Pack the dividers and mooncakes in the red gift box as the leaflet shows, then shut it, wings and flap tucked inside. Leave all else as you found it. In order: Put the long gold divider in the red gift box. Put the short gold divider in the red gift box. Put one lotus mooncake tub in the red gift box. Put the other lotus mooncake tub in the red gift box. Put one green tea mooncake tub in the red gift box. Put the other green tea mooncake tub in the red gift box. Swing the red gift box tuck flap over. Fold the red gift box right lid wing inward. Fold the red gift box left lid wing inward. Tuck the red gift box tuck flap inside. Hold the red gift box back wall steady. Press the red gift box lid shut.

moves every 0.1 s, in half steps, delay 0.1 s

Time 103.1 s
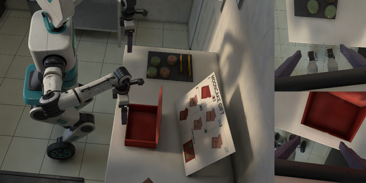C552 R495781438500600500514500401128e428721405 L499760538500600500515500401128e454705597

hold
R500494500 L500494500
R500480500e500482500 L500480500e500482500
R500464500e500464500 L500464500e500464500
R500454500e500454500 L500454500e499456498
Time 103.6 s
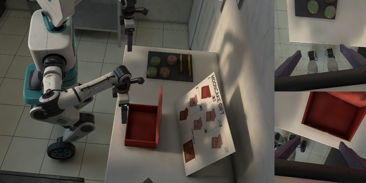C552 R495778438500600500514500401128e428720405 L499757538500600500515500401128e454704597

R500452500e501454502 L500452500e499458498
R500454500e500458500 L500456500e499458498
R500464500e499462498 L500464500e501460502
R500480500e501472497 L500478500e503468503
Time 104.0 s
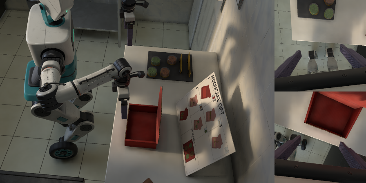C552 R495768438500600500514500401128e428710405 L499747539500600500515500401128e453694596

hold
hold
hold
hold
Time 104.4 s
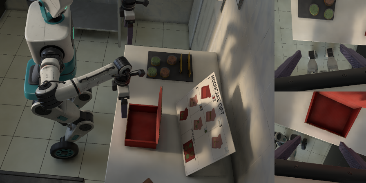C552 R495767438500600500514500401128e428707405 L500746539500600500515500401128e454690597

hold
hold
R499500498
R499500496502500499500
R496500493506502500500e489508493
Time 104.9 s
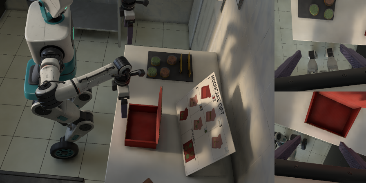C552 R495766438500600500514500401128e428707405 L499745539500600500515500401128e454690597

R495500491508502499500e485510492
R494500489510502499500e484516490
R492502490511502501500e484520489
R492502490513502500500e486524488
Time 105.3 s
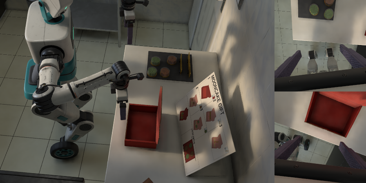C552 R494767436501600507513507401128e425709403 L499745539500600500515500401128e454690597

R493504492515500499500e483528487
R494506494518500498500e483532487
R495508497520498498500e485538486
R495510504521496499500e492540488
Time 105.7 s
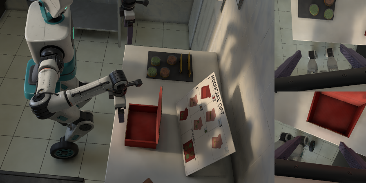C552 R492768434501598520513520403128e422716400 L499745539500600500515500401128e454690597

R497512509521494499500
R501512515523492499500e501544491
R503510522524488496500e510552492
R507508529524484496500e515550495
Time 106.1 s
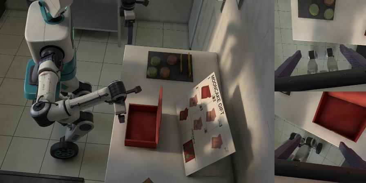C552 R492770437501593537518536409128e420725397 L499745539500600500515500401128e454690597

R510506537524482496500e522546497
R512504542522482495500
R515498546521478493500e533540504
R516492549521476493500e540534508 Le500498500
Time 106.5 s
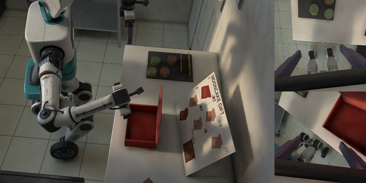C552 R495771445498585552532550420128e425735397 L499745539500600500515500401128e454691597

R517490553519474494500e543526509 L500502500
R517484558516472492500e551518513
R516482556512472492500e549510513
R515480552510474491500e547500514
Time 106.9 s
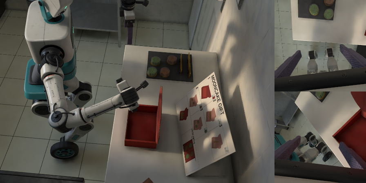C552 R498768457490578562550558435128e434742399 L499746538500600500515500401128e454690597

R512476549508474491500e545496517
R511474545506476492500e544490517
R507474542503476491500e540484519 Le498498501
R508474537501478491500e535480518 Le500500500
